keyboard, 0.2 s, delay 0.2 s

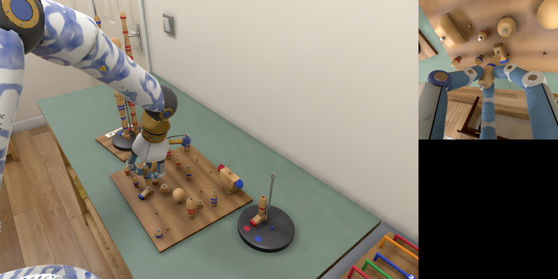R -176 526 625, -28 93 22, -17 18 -97, 15, tips 0 -16 145, 13 8 145, -13 7 145. Base. Camera 624, 0 56 83, 100 1 0

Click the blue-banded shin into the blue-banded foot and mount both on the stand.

> f5 x15
